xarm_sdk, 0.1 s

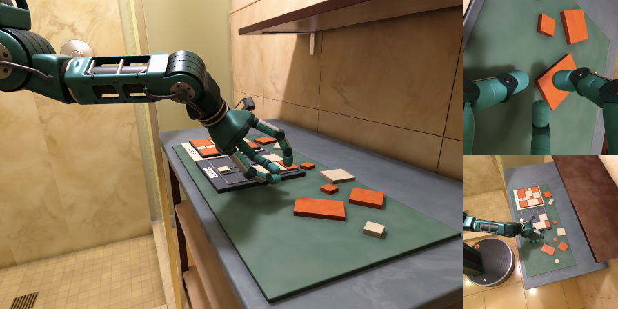R 519 -183 70, 61 -43 -67, -24 -90 35, 28, tips 0 -22 152, 19 11 152, -19 11 153. Base. Camera 212 -599 271, 43 85 -31, 89 -46 -5
arm.set_servo_cartesian([518.8, -182.6, 70.2, 152.0, -41.0, 4.2])
arm.set_gripper_position(159)
arm.move_thumb(0.0, -22.1, 152.5)
arm.move_index(18.9, 10.9, 152.0)
arm.move_middle(-19.4, 11.2, 152.9)
base.move(0.0, 0.0, 0.0)

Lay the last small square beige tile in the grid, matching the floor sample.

arm.set_servo_cartesian([532.7, -231.5, 67.2, 150.5, -40.8, -2.3])
arm.set_gripper_position(162)
arm.move_thumb(0.0, -22.2, 151.8)
arm.move_index(18.9, 11.1, 152.0)
arm.move_middle(-20.0, 11.6, 152.2)
base.move(-0.1, 0.0, 0.0)
